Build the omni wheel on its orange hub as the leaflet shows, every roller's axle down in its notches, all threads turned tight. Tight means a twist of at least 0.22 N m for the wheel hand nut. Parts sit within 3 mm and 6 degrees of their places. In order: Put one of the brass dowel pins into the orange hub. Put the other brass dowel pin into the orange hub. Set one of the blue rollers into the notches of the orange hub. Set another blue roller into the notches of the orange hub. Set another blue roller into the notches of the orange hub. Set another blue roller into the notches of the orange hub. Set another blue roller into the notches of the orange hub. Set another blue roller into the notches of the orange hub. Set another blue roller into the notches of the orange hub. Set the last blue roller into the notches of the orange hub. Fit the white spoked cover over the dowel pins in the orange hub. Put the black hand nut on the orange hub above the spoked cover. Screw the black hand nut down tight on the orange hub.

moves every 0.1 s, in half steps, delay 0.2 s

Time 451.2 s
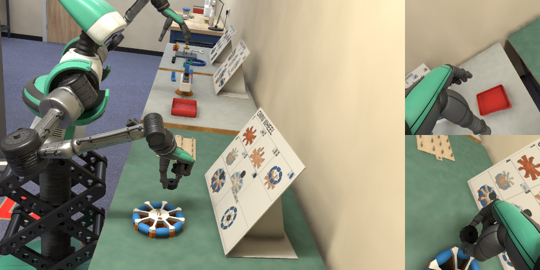C522 R496644506501600501563499578020t515521624i515568625m506545563r490543556l478542551e404621482 L476578704501600500402501480096t515512623i521394624m504394625r487393622l472396602e402590732

R480514425
R486522445
R492526470
R497524490
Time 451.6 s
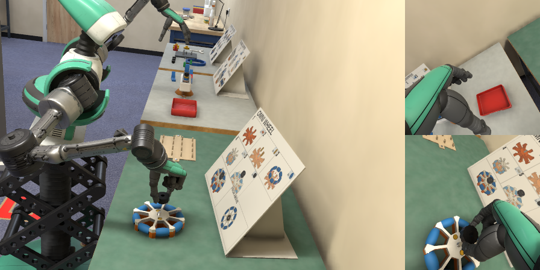C522 R492646489500600501563499578020t514521624i515568625m506545563r490543556l478542551e401622482 L476578704501600500402501480096t515512623i521394624m504394625r487393622l472396602e402590732

R500514500
hold
R500500500
hold
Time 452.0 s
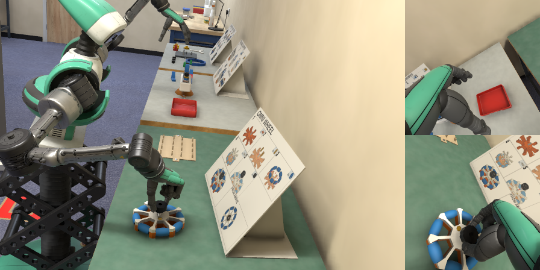C522 R491650487500600500563500578020t514521624i515568625m506545563r490543556l478542551e400622483 L476578704501600500402501480096t515512623i521394624m504394625r487393622l472396602e402590732

hold
R499502503497500499500
R498504505496500500500
R498506505
R499506503e501508502
R500506500
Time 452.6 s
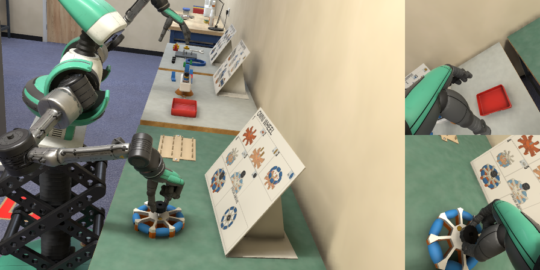C522 R491651487500600499563501578020t514521624i515568625m506545563r490543556l478542551e400622483 L476578704501600500402501480096t515512623i521394624m504394625r487393622l472396602e402590732

R500504500
R500504500
R500504500
hold
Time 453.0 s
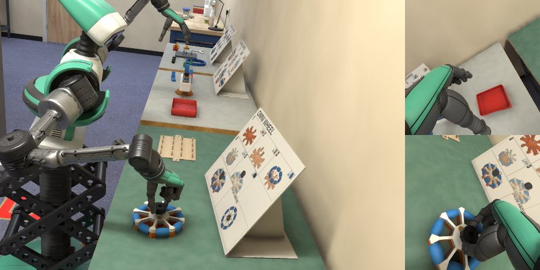C522 R491652487499600498563502578020t514521624i515568625m506545563r490543556l478542551e400623483 L476578704501600500402501480096t515512623i521394624m504394625r487393622l472396602e403590732

R500502500
hold
hold
R500506500500516500500t503528492i505475492
R500508500500536500500t503529491i505473491
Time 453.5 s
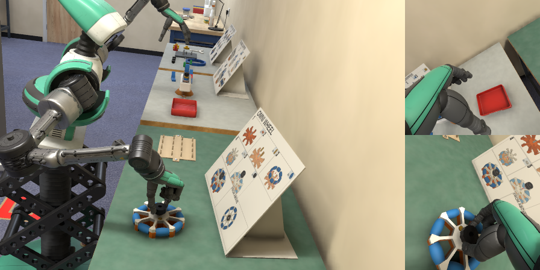C522 R491652487500600498563502578020t514521624i515568625m506545563r490543556l478542551e400623483 L476578704501600500402501480096t515512623i521394624m504394625r487393622l472396602e403590732

R499510498500564500500e453514519
R501510497501584502500t505529491e446514522
R501512497501598502500e445508523
R501512497500602500500t507528491i501473490e454502521
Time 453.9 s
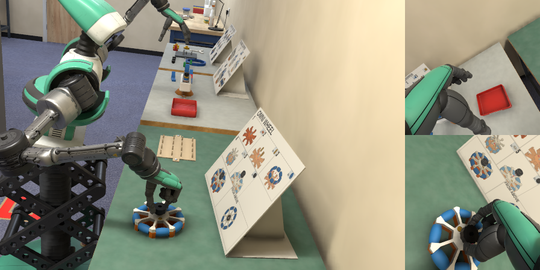C522 R491652487499600498583502555019t511522624i518568625m506545563r490543556l478542551e395624485 L476578704501600500402501480096t515512623i521394624m504394625r487393622l472396602e403590732

R501512497500602500500e467498514
R500512496501602502500t508528491e488492504
R500512496501602502500e508490494
R500512496501604502500e530490485
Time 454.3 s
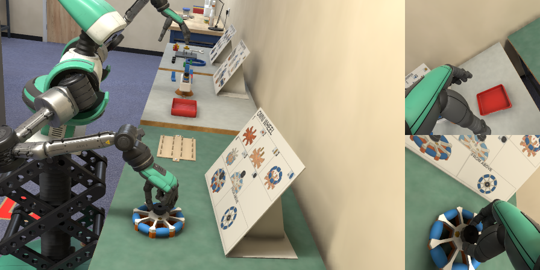C522 R491653487499600499600501490020t514522624i515568625m506545563r490543556l478542551e386625488 L476578704501600500402501480096t515512623i521394624m504394625r487393622l472396602e402590732

R500512496501604502500e548484476
R500512496499604503500t502529491e565484470
R498512496499602503500e581478471
R498512496499596503500e584466471
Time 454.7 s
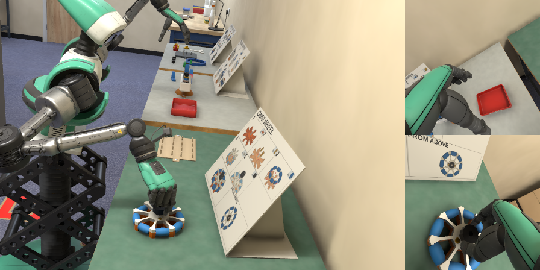C522 R491653486499600501570502428020t517522624i515568625m506545563r490543556l478542551e391623486 L476578704501600500402501480096t515512623i521394624m504394625r487393622l472396602e402590732

R498512496499568503500e562466480
R500512496499534503500e530478489
Re509486496
hold
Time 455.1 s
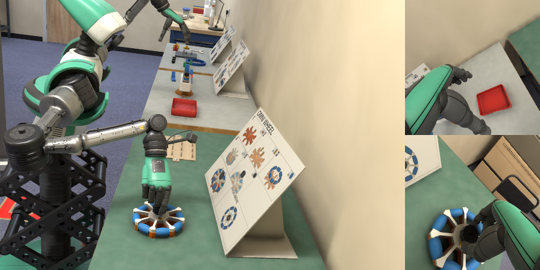C522 R491652486500600501522501402020t517522624i515568625m506545563r490543556l478542551e405617481 L476578704501600500402501480096t515512623i521394624m504394625r487393622l472396602e403590732

R500512496501502502500
Rt501529491
hold
R499510498500498500500t500515497i502487497
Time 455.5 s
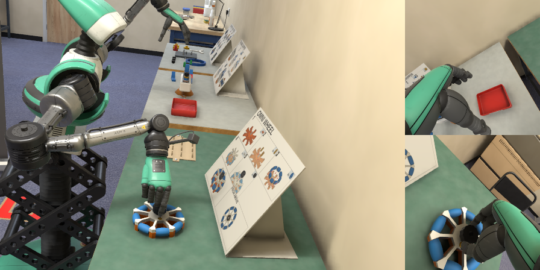C522 R491653486500600501520501402020t516521624i515567625m506545563r490543556l478542551e407616480 L476578704501600500402501480096t515512623i521394624m504394625r487393622l472396602e403590732

R498506501498496501500t501500500i500500501
R499502503497486499500t500499500i500501500
R499500503497474499500t500499500i500501500
R500496504500448500500t500498500i500501499
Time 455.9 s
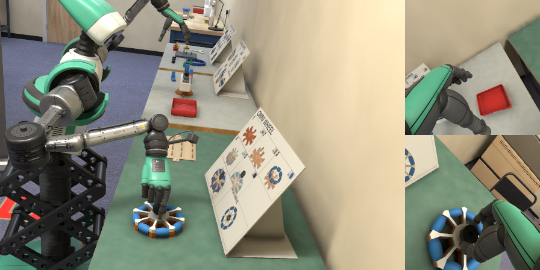C522 R491653486499600500521500402022t517520624i514569626m506545563r490543556l478542551e406616480 L476578704501600500402501480096t515512623i521394624m504394625r487393622l472396602e403590732

R500494504502418499500t500497500i500502500e420526524
R499496503502396499500t499496500i500506500m500499504r500499504l500500502
R498498501501388497500t499498500i501505500m500498507l500499503e416528538
R500498500499386498500t499500500m500499508r500498507l501497504
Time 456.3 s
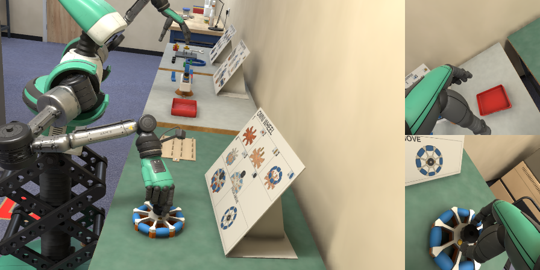C522 R491652487499600501560501420026t517518624i514572625m506545563r490543556l478542551e397618482 L476578704501600500402501480096t515512623i521394624m504394625r487393622l472396602e403590732

R500498500501386497500i500501500m500500506l501498505e463514521
R500498500501386497500m500501504r500501503l500500503
R500498500503388496500i500499500r500500502l500500503e518510496
R502500499503388496500m500500502r500500502
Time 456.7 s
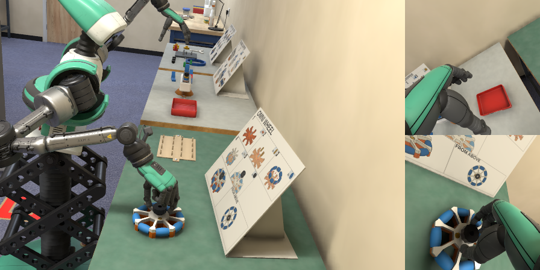C522 R491652487498600500599502485028t516517624i515577625m506543572r490541563l479539557e385621488 L476578704501600500402501480096t515512623i521394624m504394625r487393622l472396602e403590732

R503500501503386496500e560502477
R501498502502386499500r500499501l500500501e575490471
R501498502502386499500r500499501
R498498501500386500500e591470472
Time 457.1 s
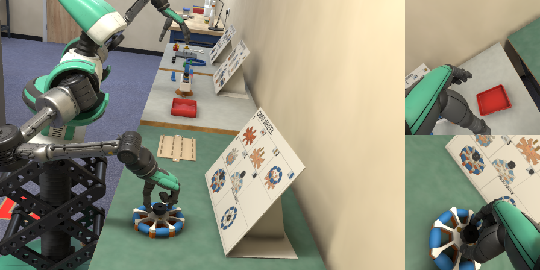C522 R491652487500600500581500558028t516517624i515576625m506543574r490541565l479539559e391621485 L476578704501600500402501480096t515512623i521394624m504394625r487393622l472396602e403590732

R500498500500386500500
R500498500500386500500
R500500500501386502500e596456490
R498500501501402502500
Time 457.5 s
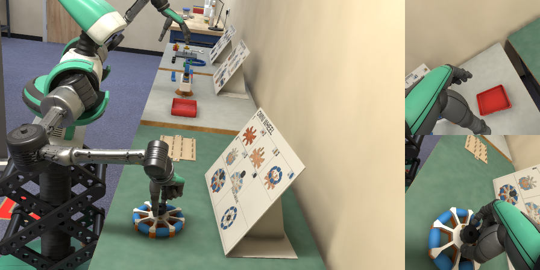C522 R491652487501600500517500599028t516517624i515576625m506543574r490540566l478539559e408616480 L476578704501600500402501480096t515512623i521394624m504394625r487393622l472396602e402590732

R500498500499430503500
R498498501498452501500
R498498501498460501500
R498500501500462500500
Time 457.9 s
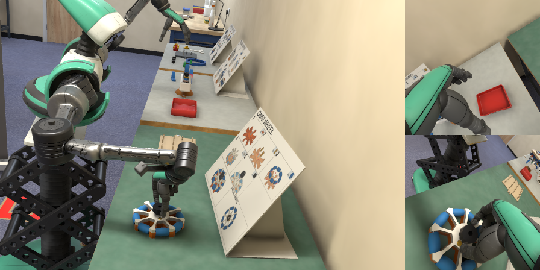C522 R491652487500600500458500591028t516517624i515576625m506543574r490540566l478539559e423609479 L476578704501600500402501480096t515512623i521394624m504394625r487393622l472396602e403590732

R499500498500462500500
R499500498498472501500e516484501
R500498500498486501500
hold
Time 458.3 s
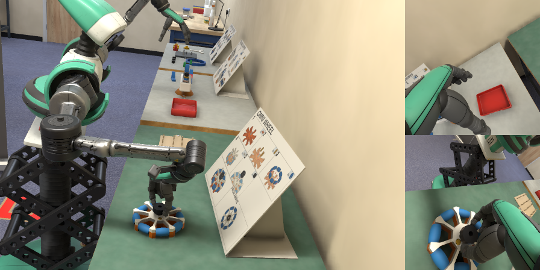C522 R491652487500600500435500576028t516517624i515576625m506543574r490540566l478539559e428606479 L476578704501600500402501480096t515512623i521394624m504394625r487393622l472396602e403590732

hold
hold
Rt499503500i500497500
R502498499t499505500i500495500
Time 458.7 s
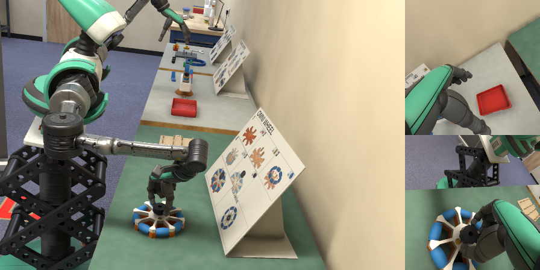C522 R491652487500600500433500574028t516517624i515576625m506543574r490540566l478539559e429605479 L476578704501600500402501480096t515512623i521394624m504394625r487393622l472396602e402590732

R501498497i500495500
Rt500504500i500495500
R502502499501504502500t500504500i500495500
R500504500501508502500t501503500i501495499
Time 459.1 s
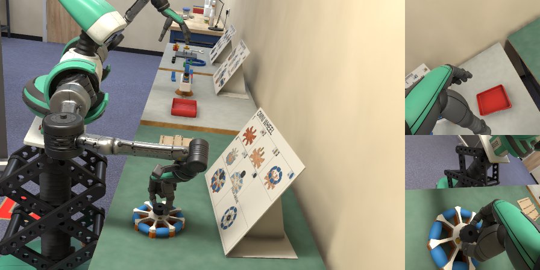C522 R491652487500600500433500574022t515521624i515572625m506543574r490540566l478539559e429605479 L476578704501600500402501480096t515512623i521394624m504394625r487393622l472396602e402590732

R500506500500520500500t501513497i502485496m500500498r500500498l501500498
R500508500500536500500t502523493i503475492m500500497r500500497
R500508500500566500500t503527492i504473491m500500497r500500497l501500497
R500508500500592500500t503528492i504473491m500500497r500500497e434516493
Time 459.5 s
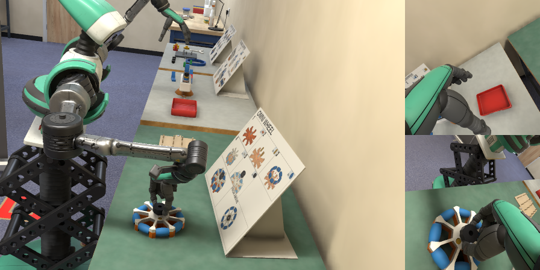C522 R491653487500600500440500580019t515523624i516570625m506543573r490540565l479539558e428605479 L476578704501600500402501480096t515512623i521394624m504394625r487393622l472396602e402590732

R500508500500608500500m500500497r500500497l501500498
R499508498500612500500m500500497r500500497l500500498
R501510497500612500500t506528492m500500497r500500497l500500498
R502510499500612500500e401526516
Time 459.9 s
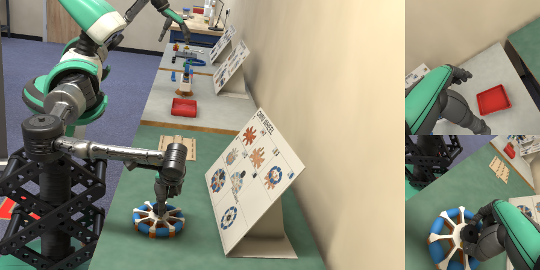C522 R491653487500600500498500600018t513523624i518568625m506543569r490540561l479539555e417608478 L476578704501600500402501480096t515512623i521394624m504394625r487393622l472396602e402590732

R500510500500612500500t507528491m500500497r500501497l500501498e406522522
R500510500502612499500e406512527
R500510500502610499500m500500497l500501498e413496528
R500510500500610500500m500501498r499501499l500501499e426486526
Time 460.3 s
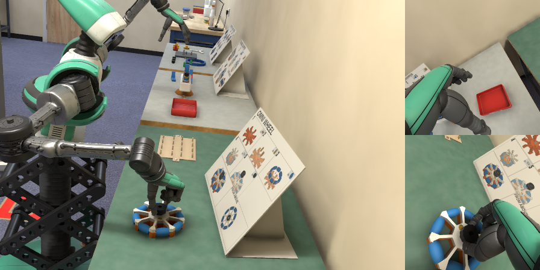C522 R491653487499600499568501573019t513522624i517568625m506543566r491540558l479540553e399612481 L476578704501600500402501480096t515512623i521394624m504394625r487393622l472396602e403590732

R498510501500606500500e444476521
R498510501500604500500e462470514
R499510503501602502500t507528491m500501499r500502499l500501499e488474504
R499510503501604502500e514484493
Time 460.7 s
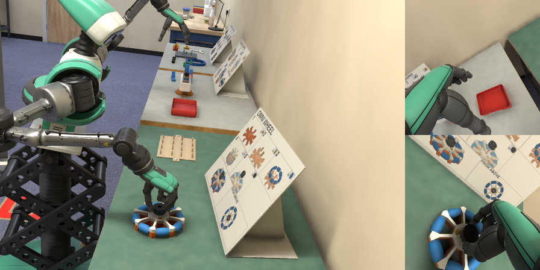C522 R491653486500600500600500508019t514523624i517568625m506544563r490541557l478541552e385610486 L476578704501600500402501480096t515512623i521394624m504394625r487393622l472396602e402590732

R499510503501608502500e536494482
R499510503500610500500e561496474
R501510502498590501500e565500474
R501508502499564503500
